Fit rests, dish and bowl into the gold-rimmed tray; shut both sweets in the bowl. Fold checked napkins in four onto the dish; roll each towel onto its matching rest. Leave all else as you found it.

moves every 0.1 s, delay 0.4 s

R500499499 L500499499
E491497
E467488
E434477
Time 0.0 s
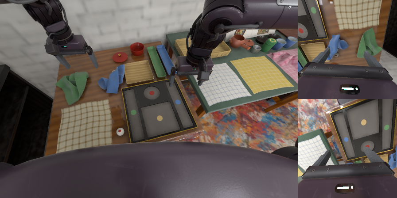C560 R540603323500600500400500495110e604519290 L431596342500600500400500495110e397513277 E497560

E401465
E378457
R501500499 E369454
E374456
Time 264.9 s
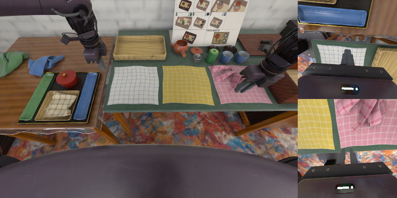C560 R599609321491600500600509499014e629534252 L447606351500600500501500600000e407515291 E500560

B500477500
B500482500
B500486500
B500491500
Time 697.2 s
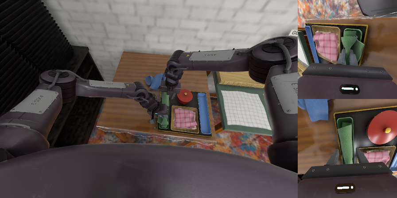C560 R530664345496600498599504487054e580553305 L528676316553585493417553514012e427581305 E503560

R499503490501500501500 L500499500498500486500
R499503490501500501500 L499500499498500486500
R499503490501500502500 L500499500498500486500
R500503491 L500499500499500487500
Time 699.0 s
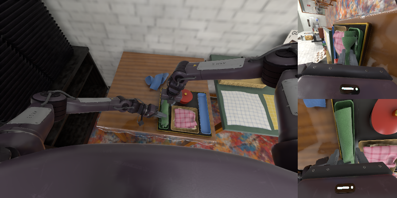C560 R529668335490599501599510488054e588555302 L528676317589545489456589509012e416593293 E503560

R499505499
R499505498
R499505498
R499504499500500499500
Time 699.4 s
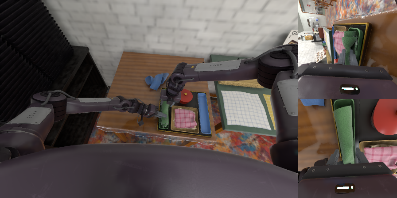C560 R529671335491600501599509488054e586557303 L528676317588545489456589509012e416593293 E503560

R499504499
R499505499
R499505499
R499505499500500499500
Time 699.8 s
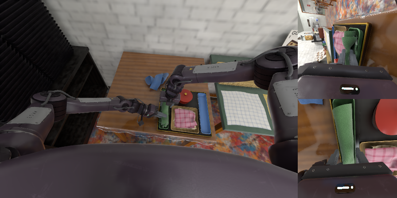C560 R529673335491600501599509488054e585558303 L528676317588545489456589509012e416593293 E503560

R499504499
hold
hold
hold
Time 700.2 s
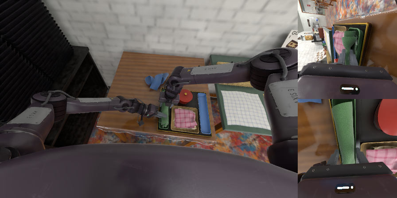C560 R528676335492600501599508488054e584560303 L528676317588545489456589509012e416593293 E503560

hold
hold
R501499500
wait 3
R500500499500500500472
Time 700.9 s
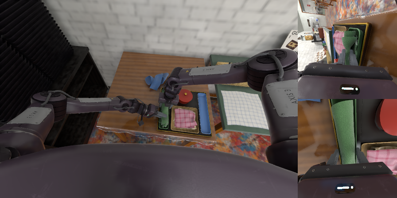C560 R528677335493600501599507488054e583561304 L528676317588545489456589509012e416593293 E503560

R500501499
hold
hold
hold
hold
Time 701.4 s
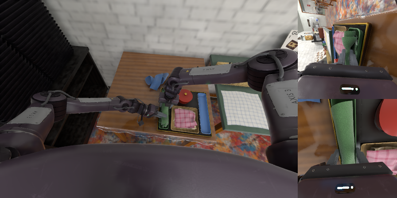C560 R528677335493600501599507488054e583561304 L528676317589545489456589509012e416593293 E503560

hold
R500500499500500500497
R500501499
R499501499500500500497
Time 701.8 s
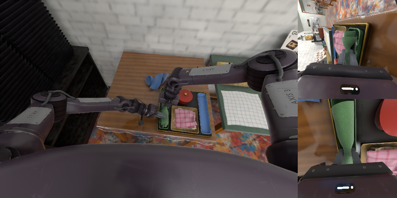C560 R528677335493600501599507488026e583561304 L528676317589545489456589509012e416593293 E503560

hold
R500499499500500500497
hold
R500499499500500500497
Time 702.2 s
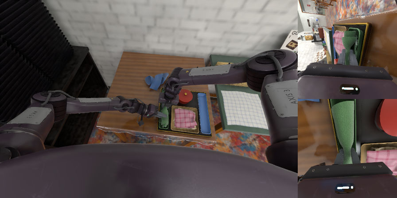C560 R528678335493600501599507488020e582561304 L528676317589545489456589509012e416593293 E503560

hold
R500500500500500500497
hold
R500500499500500500497
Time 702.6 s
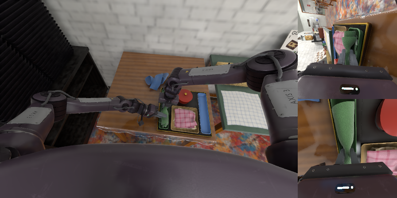C560 R528678335493600501599507488015e582561304 L528676317589545489456589509012e416593293 E503560

hold
hold
hold
L500498499500500500510
hold
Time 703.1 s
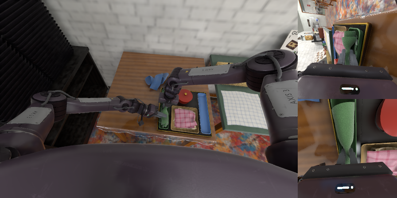C560 R528678335493600501599507488013e582561304 L528676317589545489456589509012e416593293 E503560

R500499499 L500498500
hold
hold
L499501499
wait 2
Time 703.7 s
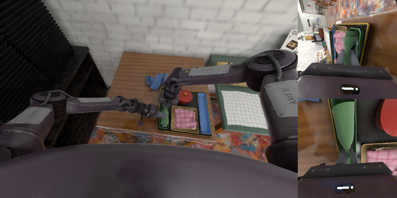C560 R528678335493600501599507488013e582561304 L528675317589545489456589509021e416593293 E503560

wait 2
L496500500
L492499500
L489498501
L487497501
L486496501
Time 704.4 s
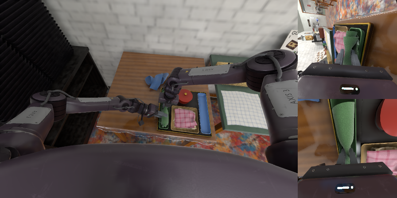C560 R528678335493600501599507488013e582561304 L528675317589545489456589509022e416593293 E503560

L486496501
L487495501500500501500
L488493500500500502500
L489491500500500503500
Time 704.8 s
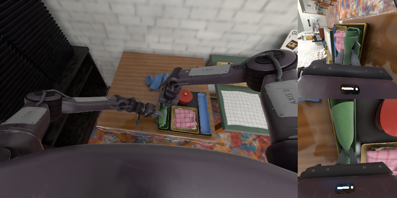C560 R528678335493600501599507488013e582561304 L524673318589545489456589509022e413592293 E503560

L490491501501500504500
L491491501501500505500e493487504
L491492500501500505500e494487504
L493493499500500504500
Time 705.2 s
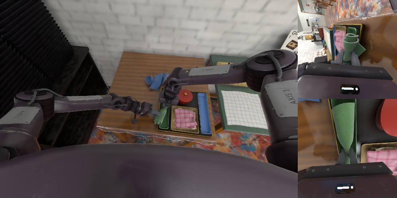C560 R528678335493600501599507488012e582561304 L518671318588547489454588509022e409589291 E503560

L495495500
L498497500500500501500
hold
hold
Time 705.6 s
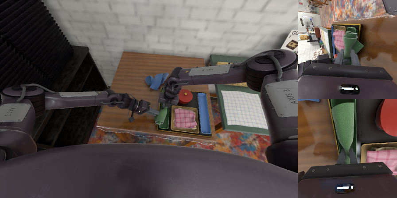C560 R528678335493600501599507488012e582561304 L514667319584553490448585510022e405584292 E503560

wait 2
L500499499
hold
L501499499
hold
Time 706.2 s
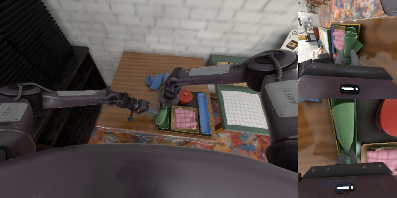C560 R528678335493600501599507488012e582561304 L513667319583554489447584510022e404582292 E503560

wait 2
L503499499
L506500498
L509500498500500499500
L511500498500500498500
L511501498
L511502497500500498500
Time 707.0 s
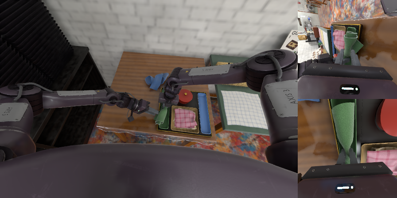C560 R528678335493600501599507488012e582561304 L514666319583554489447584510022e404582292 E503560

L511503497500500498500
L510503498500500498500
L508501499
L506501498
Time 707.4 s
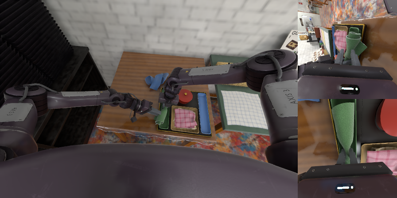C560 R528678335493600501599507488012e582561304 L518667319584553489448585510022e406584293 E503560

hold
hold
hold
hold
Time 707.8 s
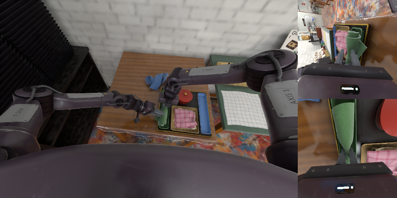C560 R528678335493600501599507488012e582561304 L522668318586550489451586510022e409587293 E503560

hold
L499497500500500499540
L498495500500500499540
L498496499500500500540
L499498499500500500540
L500499499500500500530
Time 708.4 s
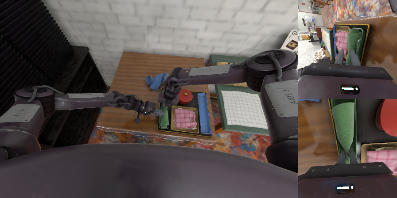C560 R528678335493600501599507488012e582561304 L523668318586550489451586510022e410587293 E503560

L500500499
hold
hold
hold
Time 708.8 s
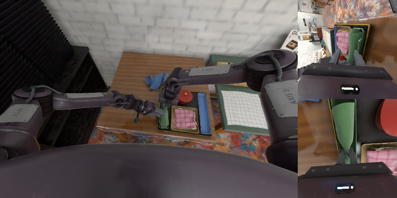C560 R528678335493600501599507488012e582561304 L522667318586550489451587510051e409587293 E503560

hold
hold
L498497499500500502500
L495495500501500503500
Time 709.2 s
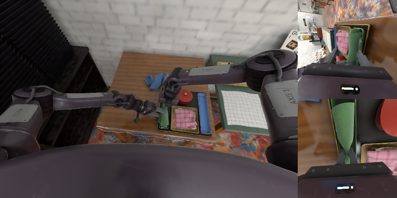C560 R528678335493600501599507488012e582561304 L522667318586550489451587509066e409587293 E503560

L491492500501500504500
L490491500501500506500e494486505
L489490500501500506500
L490490500501500506500
L491493500500500505500
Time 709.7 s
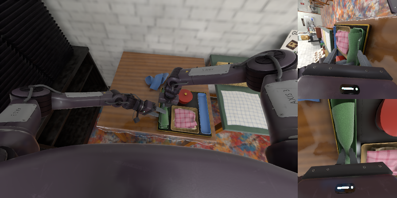C560 R528678335493600501599507488012e582561304 L521666318585552489449586510066e408586293 E503560

L495495499500500503500
L498497499
hold
hold
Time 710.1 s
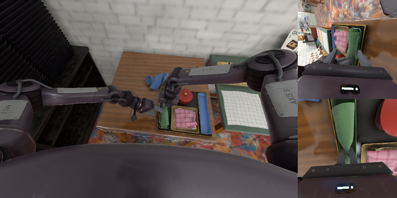C560 R528677335493600501599507488012e582561304 L516662318580559490442581511066e404579294 E503560

hold
hold
R500499499500500497500
R500498499499500494500
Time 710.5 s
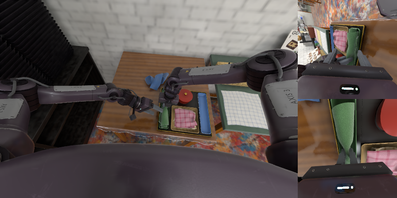C560 R528677335493600501599507488012e582561304 L515661318579561490440579511066e403578294 E503560

R500498499499500492500
R501498499499500492500
R501498499500500495500
hold
R501500499
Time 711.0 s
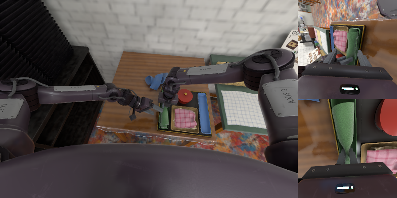C560 R528677335498600500599502488012e579561305 L515661318579561490440579511066e403578294 E503560

hold
R500500499500500500540
R500499499500500500540
R500498499500500500540
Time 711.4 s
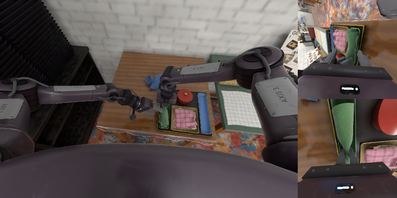C560 R528677335505600500599495488012e575561306 L515661318579561490440579511066e403578294 E503560

R501498499500500500540
R501499499500500500536
hold
R500499499
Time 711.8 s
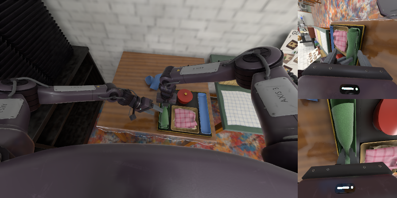C560 R528677335505600500599495488016e575561306 L515661318579561490440579511066e403578294 E503560

hold
hold
hold
R501493500 L496496499502501502500
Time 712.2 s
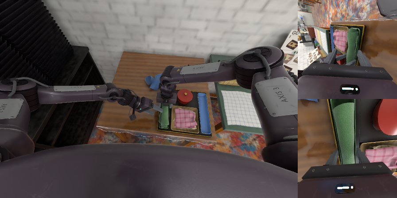C560 R528676335505600499599495488065e575561306 L515661318579561490440579511066e403578294 E503560

R500486501500500501500 L491493500503502505500
R500479502500500502500 L487489501505503507500
R500474502500500502500 L485487501505504508500
R500472502501500502500 L484486501505505508500
R500474503501500503500 L485487501505505508500
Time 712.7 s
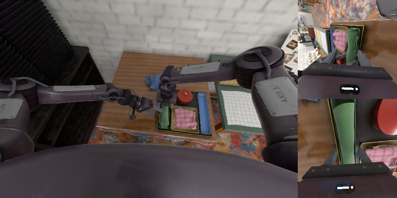C560 R528675335505600499599495488066e575560306 L514660318578562490439578512066e403577294 E503560

R501479502e506487499 L488490501504503507500
R501486501e501490500 L492493500503502505500e500489503
R500492500 L495496500
hold
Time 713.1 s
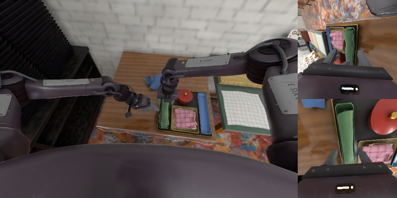C560 R528665337502600500599498488066e580554305 L508655319570571491432570521066e400570294 E503560

hold
hold
hold
hold
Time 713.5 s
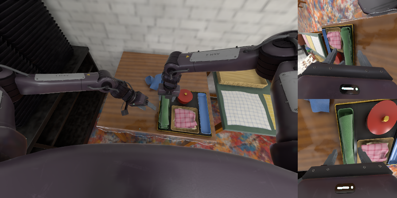C560 R528659338501600500599500488066e582550305 L504652320564576492427564526066e398566295 E503560

hold
L501500499
L502500499
L501499499
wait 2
B500501500
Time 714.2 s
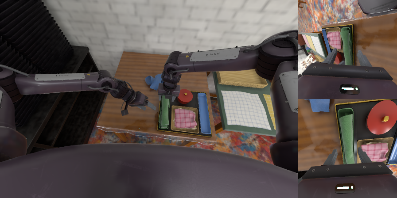C560 R528659338501600500599499488066e582550305 L504653320564576492428564526066e398566295 E503560

B500508498
B501520494
B502534490
R496499500500500500500 B503545487
B503551485
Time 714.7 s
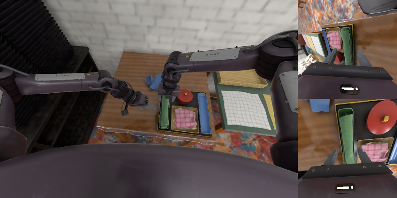C560 R528659338501600500599499488066e582550305 L504652320564576492428564526066e398566295 E503560

B503552485
B503548486
B503540488
B502528492
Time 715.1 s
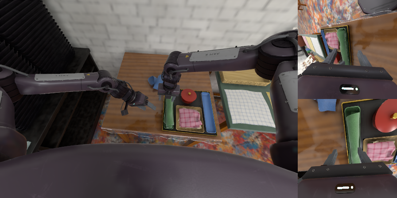C560 R527659338500600500599500488066e580550305 L503652320564576492427563526066e397566295 E503560

B501514496
hold
hold
hold
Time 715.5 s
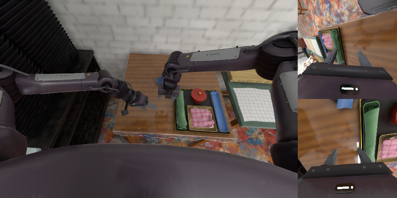C560 R529659338500600500599500488066e583550304 L504652320564576492428564526066e400566295 E503560

hold
hold
hold
hold
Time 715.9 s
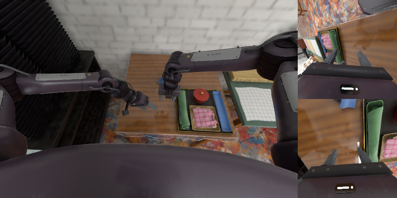C560 R529659338500600500599500488066e583550304 L504652320564576492427564526066e399566295 E503560

hold
R501499499500500500460 L501499499501500500460
R502498499501499501500 L500499500503503500500
R503496498501498503500 L499499501507506499500
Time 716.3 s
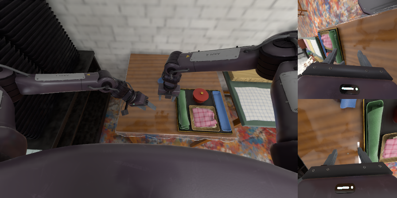C560 R528659338500600500599500488066e582550304 L504652320564576492428564526066e399566295 E503560

R505495498502497504500 L500499503511508498500
R506494498503497505500 L500499504513510498500
R507493498503496505500 L499499505514511499500
R506493498502496505500 L499499504515511499500
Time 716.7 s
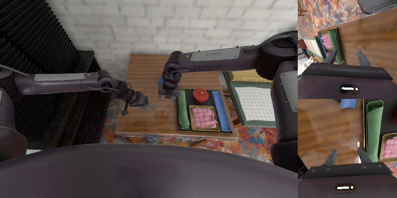C560 R528658338500600501599501488066e583550304 L504652320564576492428563529066e398566295 E503560

R506494497502496505500 L499498504515511499500
R506494498503496506500 L499498505515511499500
R507494498503496506500 L500499504514511500500e501496502
R507493498503496505500 L500499504514511500500e501496502
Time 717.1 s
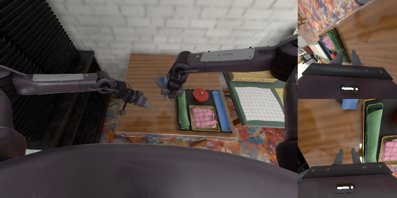C560 R530656337493600504600508494026e590548301 L503652322565576497435558550026e397565294 E503560

R508492497504496506500 L500498505515511500500e500496501
R509490497506494508500 L499499504514510500500e500496501
R512488496508492510500 L499498504513509500500
R514487496509491511500 L500499503512509500500
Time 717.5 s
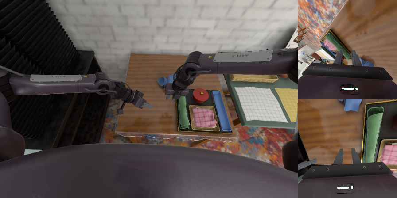C560 R533654337484598507599516500026e598547297 L503652324566575503446544572026e397564294 E503560

R514487496510490511500 L500500503512509501500
R513489496511490510500 L500500504512508501500
R510491497510492508500 L500500504512508500500
R507493498507494506500 L501500505513509501500
